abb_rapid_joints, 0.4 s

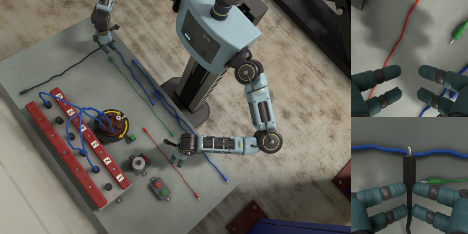R joints 49 87 -78 120 72 -66 -52, 343 -366 48, 0 0 -100, 2 100 0, 4, tips 19 -10 109, 19 10 108, -19 10 109, -19 -9 109. L joints 41 69 -61 115 68 -81 71, 399 299 64, 0 0 -100, -88 -47 0, 20, tips 19 19 110, 19 -18 109, -19 -18 109, -19 18 109. Torso joints 757. Base. Camera 721 334 1263, -33 -14 -93, -76 63 17
T_ROB_R: MoveAbsJ [48.7,87.0,-78.4,120.3,71.9,-65.8,-51.8], vmax, fine, tool0;
T_ROB_R: g_MoveTo 4.4;
T_ROB_R: Set_thumb [18.5,-10.1,108.5];
T_ROB_R: Set_index [18.6,10.5,108.4];
T_ROB_R: Set_middle [-18.6,10.1,109.1];
T_ROB_R: Set_ring [-18.6,-9.5,109.2];
T_ROB_L: MoveAbsJ [41.4,69.2,-61.4,114.6,68.0,-80.6,71.2], vmax, fine, tool0;
T_ROB_L: g_MoveTo 20.5;
T_ROB_L: Set_thumb [18.6,18.6,109.5];
T_ROB_L: Set_index [18.6,-18.1,109.1];
T_ROB_L: Set_middle [-18.6,-18.3,109.2];
T_ROB_L: Set_ring [-18.6,18.2,109.1];
Set_torso [757.4];
Set_base [0.0,0.0,0.0];

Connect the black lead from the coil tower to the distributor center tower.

T_ROB_R: MoveAbsJ [50.0,74.8,-75.5,134.0,65.5,-80.0,-15.5], vmax, fine, tool0;
T_ROB_R: g_MoveTo 0.0;
T_ROB_R: Set_thumb [18.5,-3.1,103.5];
T_ROB_R: Set_index [18.6,0.3,100.4];
T_ROB_R: Set_middle [-18.6,-1.9,100.2];
T_ROB_R: Set_ring [-18.6,2.6,100.2];
T_ROB_L: MoveAbsJ [41.4,69.2,-61.4,114.5,68.1,-80.6,71.2], vmax, fine, tool0;
T_ROB_L: g_MoveTo 20.6;
T_ROB_L: Set_thumb [18.6,19.1,109.2];
T_ROB_L: Set_index [18.6,-18.0,109.0];
T_ROB_L: Set_middle [-18.6,-18.1,109.1];
T_ROB_L: Set_ring [-18.6,18.3,108.8];
Set_base [0.0,-0.1,0.0];
